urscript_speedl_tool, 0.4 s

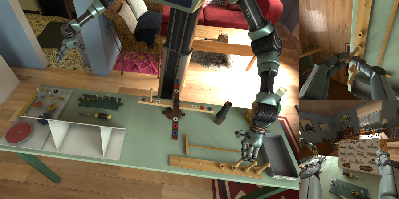R -401 598 808, 33 7 -94, -93 17 -32, 126, tips 0 -75 146, 12 74 147, -12 74 147. L 475 756 314, -4 92 -39, 11 39 91, 9, tips 0 14 145, 12 -12 146, -12 -12 146. Base. Camera 916, 4 76 64, 100 -5 0

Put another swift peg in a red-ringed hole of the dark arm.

speedl(in_tool([0.000, 0.000, 0.000, 0.00, 0.00, 0.00]), a=5) # right
rq_move(0) # right
set_thumb([0.000, 0.000, 0.000]) # right
set_index([0.000, 0.000, 0.000]) # right
set_middle([0.000, 0.000, 0.000]) # right
speedl(in_tool([0.163, 0.024, -0.157, -0.01, 0.07, 0.13]), a=5) # left
rq_move(255) # left
set_thumb([0.000, 0.000, 0.000]) # left
set_index([0.000, 0.000, 0.000]) # left
set_middle([0.000, 0.000, 0.000]) # left
set_base([0.000, 0.000, 0.000])
